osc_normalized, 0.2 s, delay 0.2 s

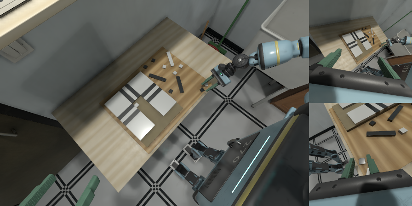R 325 -322 55, 26 70 -67, 94 -35 1, 36. L 389 314 456, 38 -64 -67, -70 -67 25, 110. Base. Camera 294 136 806, 23 -23 -95, -73 -68 -1

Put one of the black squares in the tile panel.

[0.009, 0.020, -0.063, 0.000, 0.000, 0.000, 0.35, 0.000, 0.000, 0.000, 0.000, 0.000, 0.000, -1.00, 0.000, 0.000, 0.000]
